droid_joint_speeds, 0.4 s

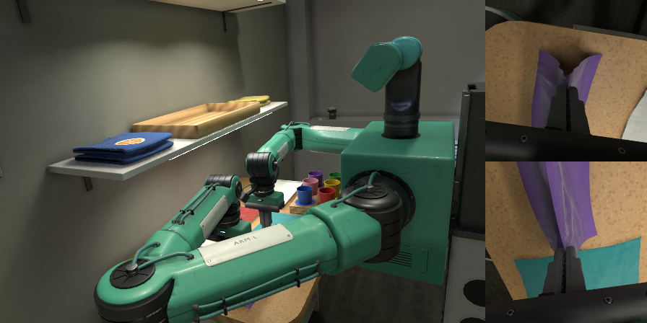R joints 90 15 -88 117 -89 92 11, 409 33 105, 0 0 -100, 100 2 0, 2. L joints 90 58 -88 135 92 -92 -12, 406 227 105, -1 0 -100, 100 3 -1, 2. Torso joints 493. Base. Camera -31 801 601, 52 -80 -30, -85 -52 -10

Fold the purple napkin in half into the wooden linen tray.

[0.10, 0.00, 0.11, -0.02, 0.15, 0.08, -0.01, 1.00, 0.18, -0.01, 0.05, -0.02, 0.21, -0.08, 0.00, 1.00, -0.002, 0.000, 0.000, 0.000]
